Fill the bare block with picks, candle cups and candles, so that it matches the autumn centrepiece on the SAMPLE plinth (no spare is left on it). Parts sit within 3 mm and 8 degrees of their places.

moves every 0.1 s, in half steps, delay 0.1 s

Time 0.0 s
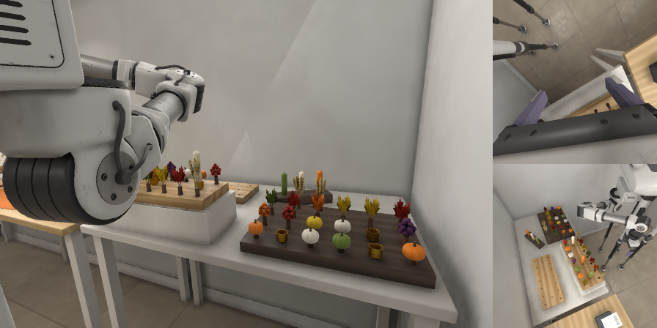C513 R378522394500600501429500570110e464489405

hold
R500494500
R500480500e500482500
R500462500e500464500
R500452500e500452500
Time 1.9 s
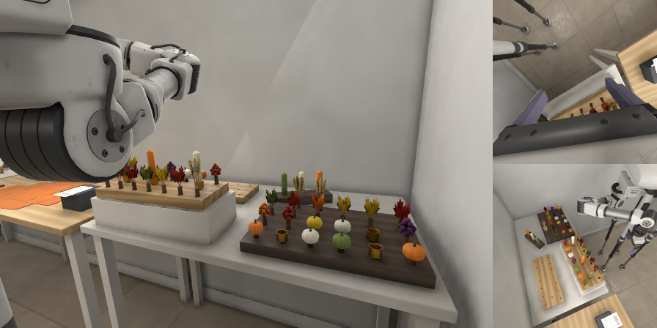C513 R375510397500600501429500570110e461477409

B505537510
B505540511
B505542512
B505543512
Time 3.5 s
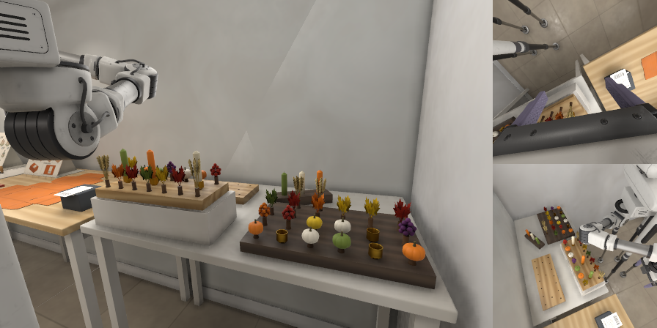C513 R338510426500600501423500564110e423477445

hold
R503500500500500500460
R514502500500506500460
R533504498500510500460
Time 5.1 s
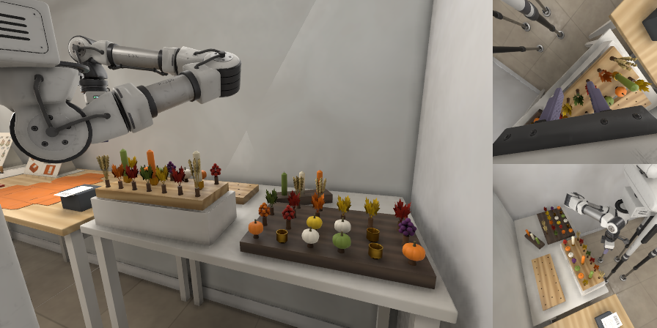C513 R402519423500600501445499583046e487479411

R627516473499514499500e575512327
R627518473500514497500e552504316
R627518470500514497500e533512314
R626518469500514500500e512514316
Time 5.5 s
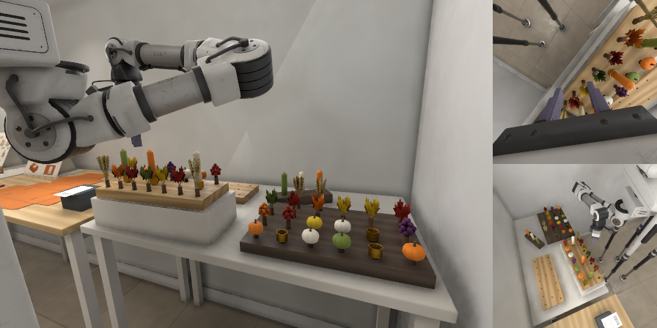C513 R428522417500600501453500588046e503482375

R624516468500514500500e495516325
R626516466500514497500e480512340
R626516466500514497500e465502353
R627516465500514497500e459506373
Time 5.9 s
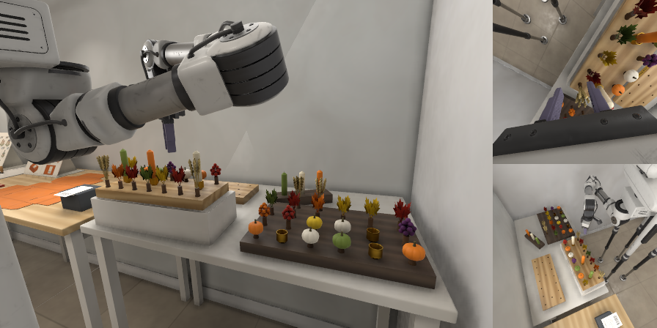C513 R453526410500600500462500593046e504486340

R625518463499514499500e454498390
R625518463500512500500e455502409
R625518463501514499500e461510428
R625516463500514497500
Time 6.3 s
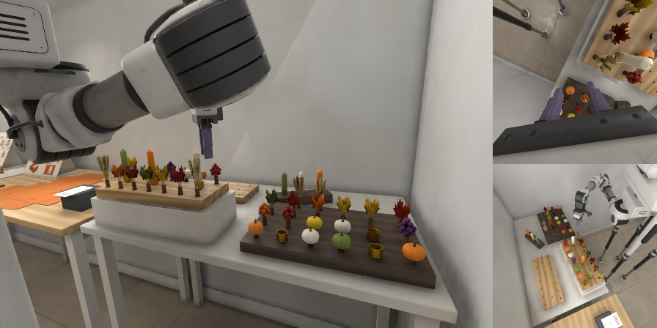C513 R478529403499600500471499596046e495486316

R625518463499514499500e477512461
R625518463499514499500e476490468
R625518461499514499500e481488479
R625518461499514499500
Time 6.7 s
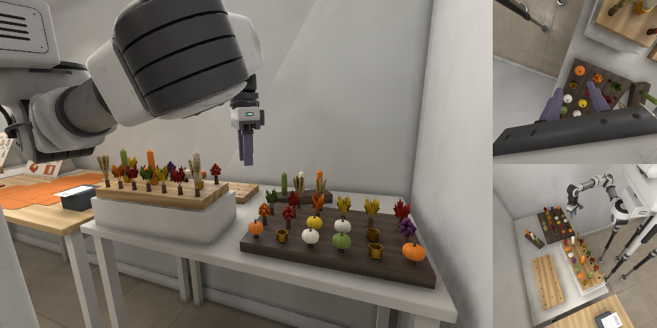C513 R503533395500600500481500598046e489488307

R627520462499514499500
R625520463500514497500
R625520463500514497500
R624522462499514499500
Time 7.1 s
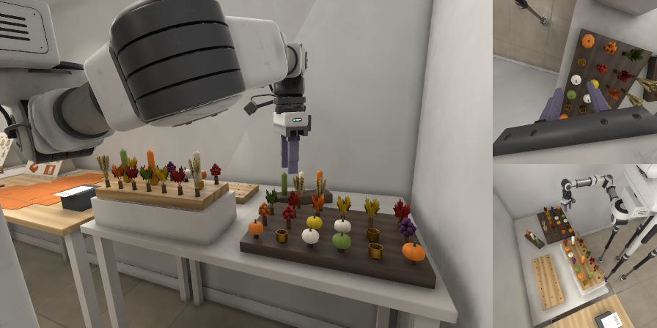C513 R528536387500600500490500600046e489490305

R624528462499514499500
R621534465500514500500
R617546466500514500500
R610562471499514499500
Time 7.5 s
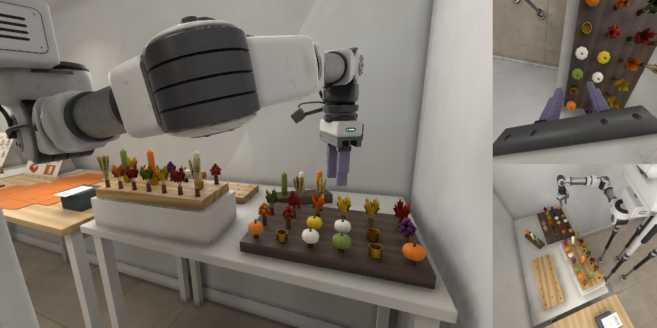C513 R552541379499600501500499600046e492494310

R590586476499514499500
R568602482499514499500
R538602493499514499500
R517588500500512497500
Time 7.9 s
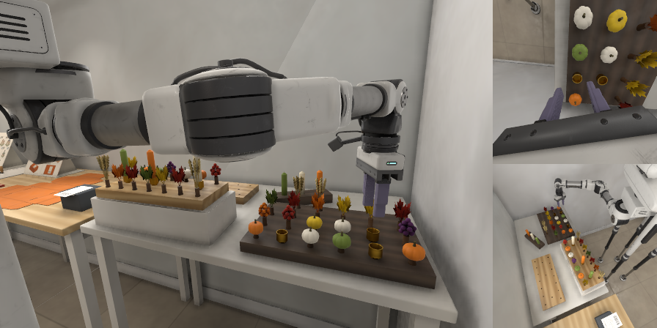C513 R569558373499600500510500600046e497501317

R503564506500508497500
R501544504
R500524503
R500514503
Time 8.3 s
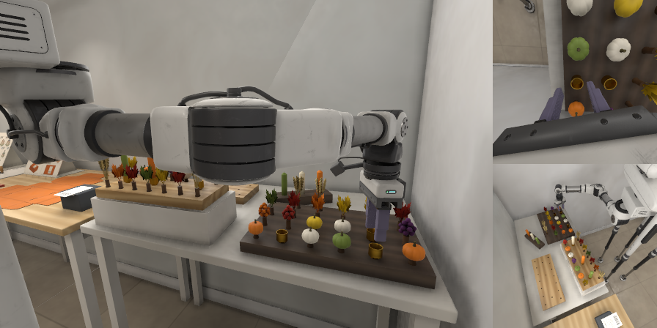C513 R570570373500600500515500599046e498508318

hold
hold
R500500500
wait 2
R508514500
R517530500
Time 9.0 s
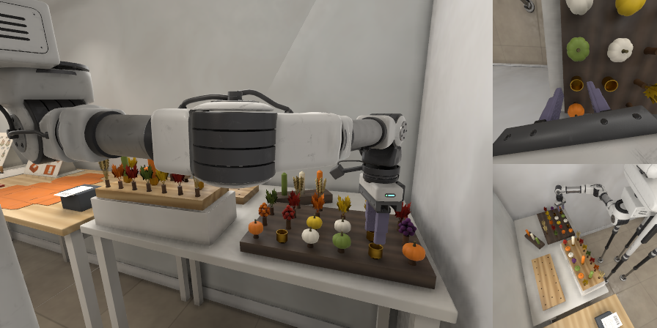C513 R570571374500600500514500599046e498509318

R516552501
R506560500
R500552500
R500534500
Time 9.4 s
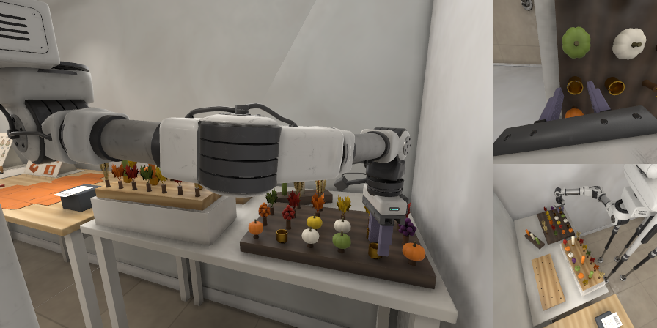C513 R572580374500600500515500599046e499513321

R500516500
R500508500
hold
hold
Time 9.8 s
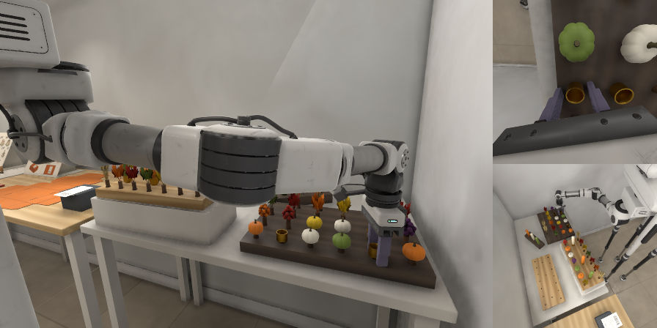C513 R573585374500600500515500599046e499516321

R500500500500500500477
hold
hold
hold
hold
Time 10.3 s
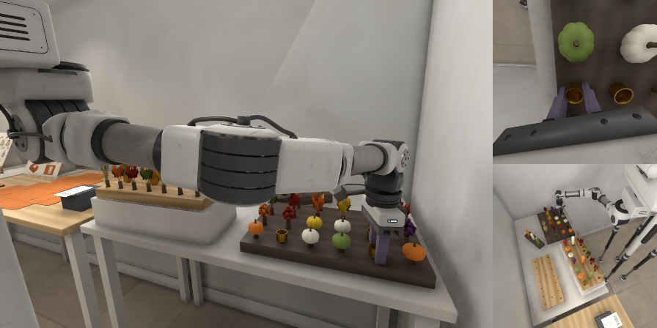C513 R573585374500600500514500599028e499516321

hold
R499498499
R499492499
R501486499
R501480499
R501476499
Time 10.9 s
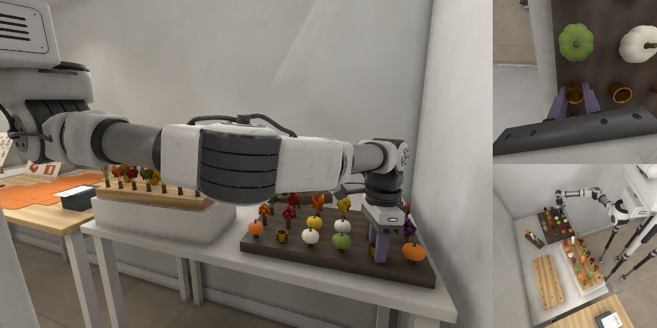C513 R573583374500600500515500599028e499515321

R499474499
R499466499
R501456499
R500438503
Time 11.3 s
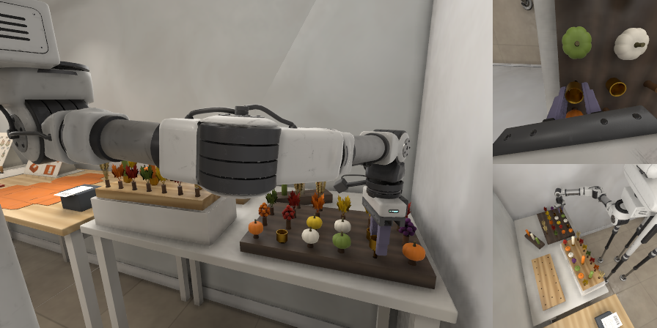C513 R572578373500600500515500599028e499512320

R496422507
R486412523
R472414546
R458430568
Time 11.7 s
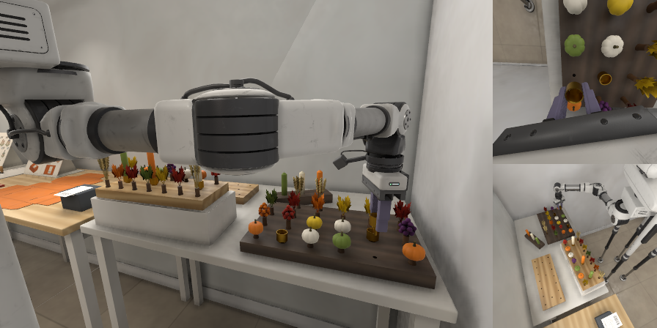C513 R572566375501600500515500599028e499505320

R447450585e510478524
R442470594e513492530
R437486595
R437494598
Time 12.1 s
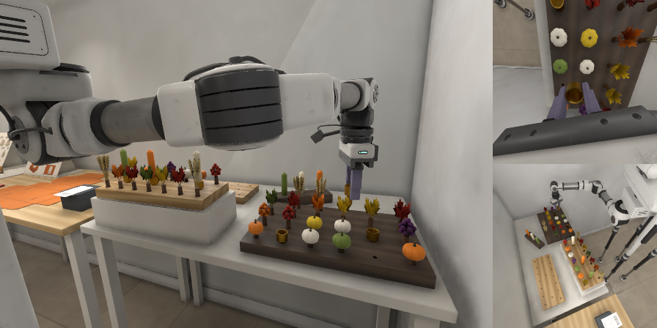C513 R563553389501600500514500599028e501500324

R437502598
R436504600
R437506598
R437504598
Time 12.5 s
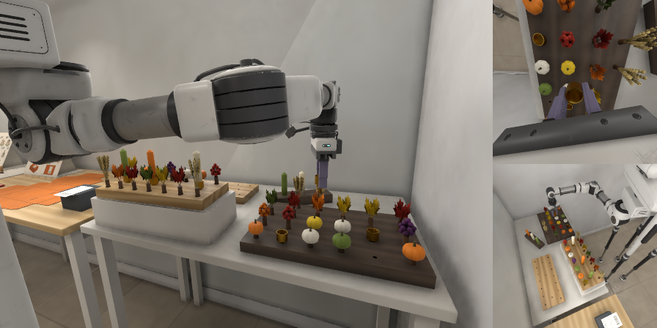C513 R549553411500600500515500599028e504499332

R437504598
R437506598
R437506598
R439506597
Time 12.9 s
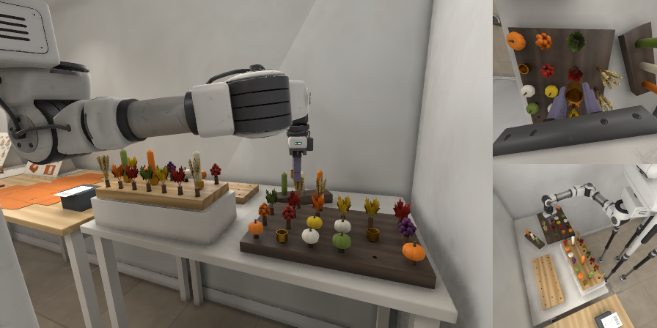C513 R536554431500600500514500599028e507499345

R436506597500500500500
R437506598
R437504598
R437504598500500500500
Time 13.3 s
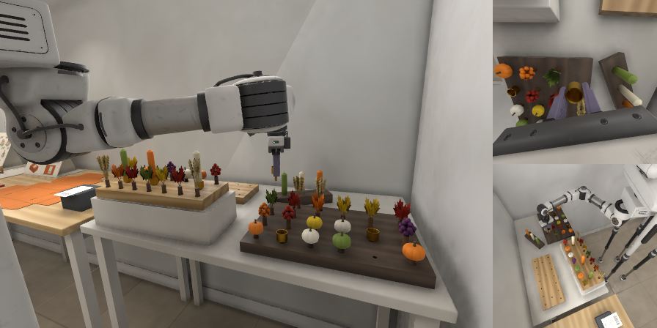C513 R525555448500600500515500599028e508499362

R437506598
R437508598
R437508595
R437512595
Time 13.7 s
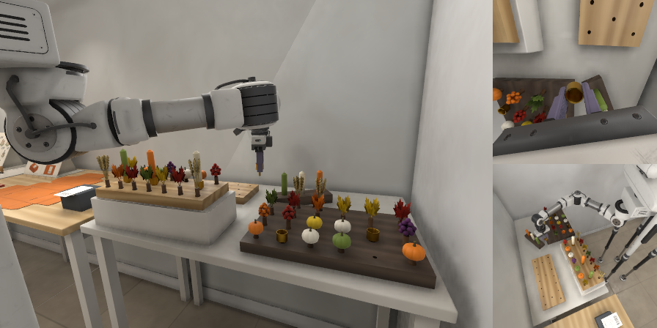C513 R511556471500600500515500599028e505499380

R437518595
R439528594500500500500
R442540591
R451554575
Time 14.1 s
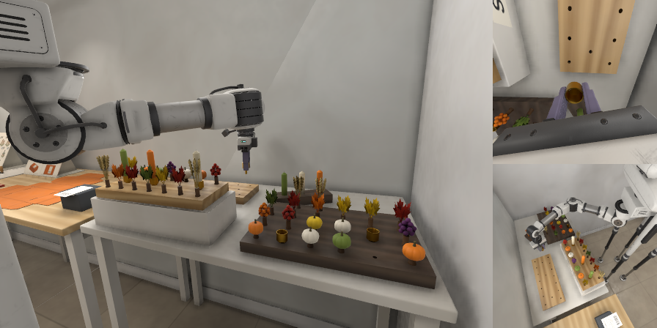C513 R498559490500600500515500599028e498501400

R467564551
R483560526
R494548509
R499532501
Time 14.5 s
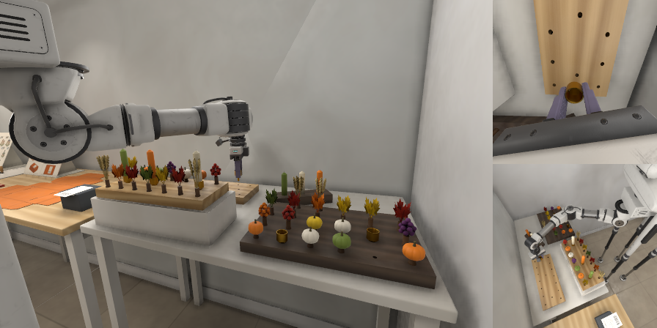C513 R490571502500600500515500599028e491507412

R500518500
R500508500
hold
hold
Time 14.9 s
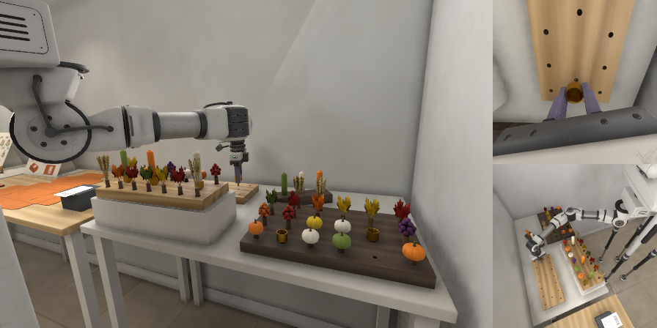C513 R490576502500600500515500599028e491510412

hold
R500500503
R499500507
R497502509
R499504507
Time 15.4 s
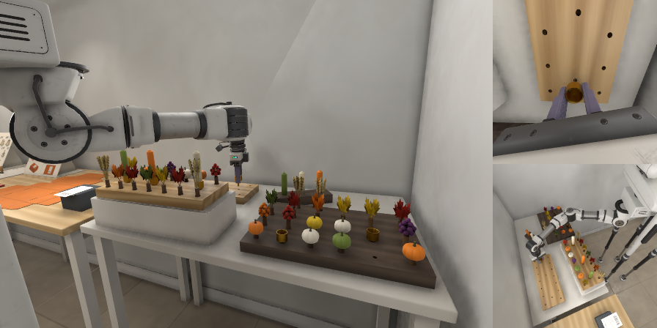C513 R490576503500600500515500599028e491510412

R499508504
R500512500
R500512500
R501512499
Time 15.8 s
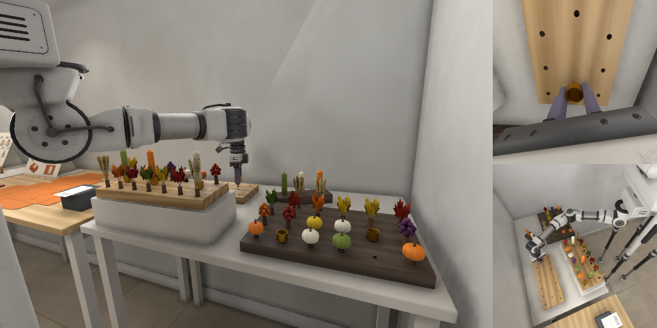C513 R490578504500600500515500599028e490511413

R500512500
R500512500
R500512500
R500516500
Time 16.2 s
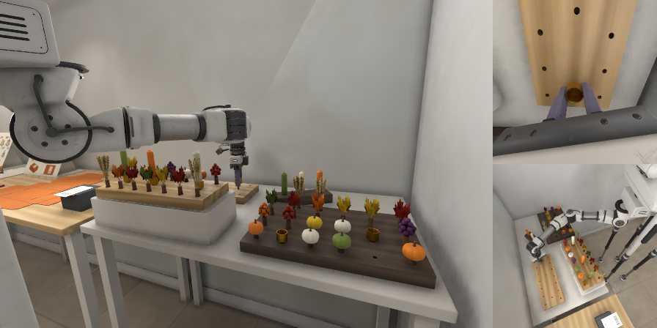C513 R490579504500600500515500599028e490512413

R500500500
hold
hold
hold
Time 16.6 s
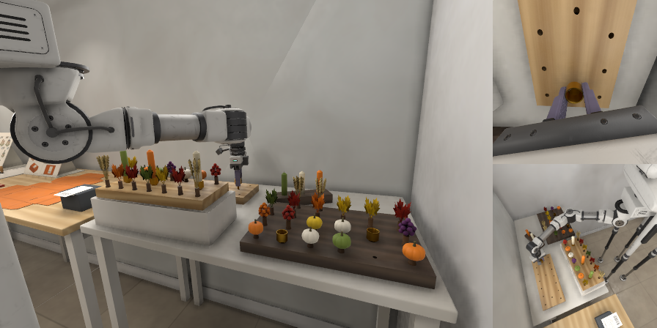C513 R490579504500600500515500599028e490512413

hold
hold
R500490500
R500480500
R500480500
